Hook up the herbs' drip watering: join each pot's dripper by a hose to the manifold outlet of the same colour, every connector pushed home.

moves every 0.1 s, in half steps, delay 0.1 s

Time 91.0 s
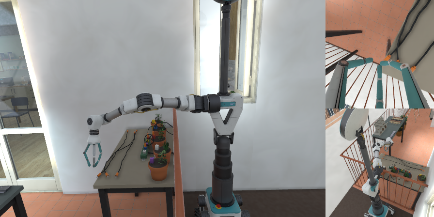C516 R377672526494597476599502484017t500469699i506503700m494503699e470570533

R502528501497498496500
hold
hold
hold
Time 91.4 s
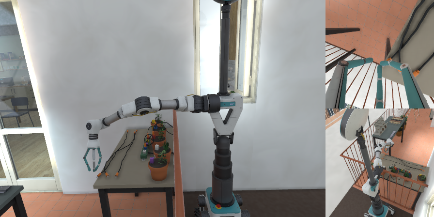C516 R377676525496597474599500484017t500469699i506503700m494503699e468573535

hold
hold
hold
R508496502
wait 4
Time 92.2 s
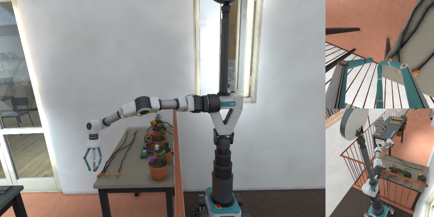C516 R377676525496597474599500484017t500469699i506503700m494503699e469572535

R505516503
R506536501
R509548500
R514546498
R524530496
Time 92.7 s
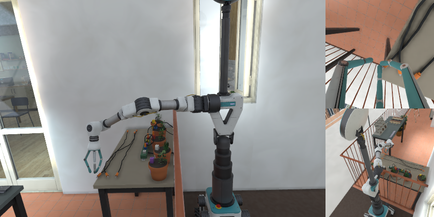C516 R378681525496597475599500484017t500469699i506503700m494503699e468575536

R532514494
R535500493
R532490494
R524472496
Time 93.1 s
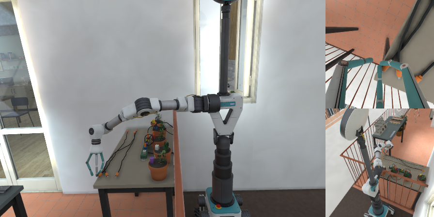C516 R381684524496597474599500484017t500469699i506503700m494503699e470573532

R518458500498496499500
R519458503495484497500
R522468506491470496500
R526480511487458494500
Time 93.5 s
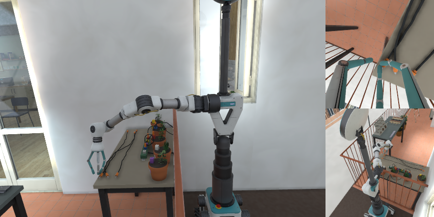C516 R384679523497596473599499489017t500469699i506503700m494503699e471569532

R528488511487452491500
R530490508484450492500
R531490509484450492500
R531490509484450492500
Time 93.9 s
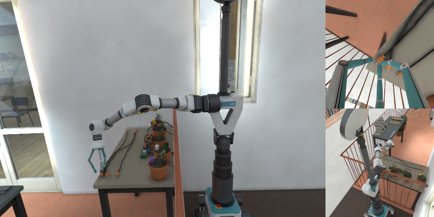C516 R389677524509594467599495514017t500469699i506503700m494503699e467571539

R534490508484450492500
R534490508485450490500
R532490507485450490500
R530490506484454492500
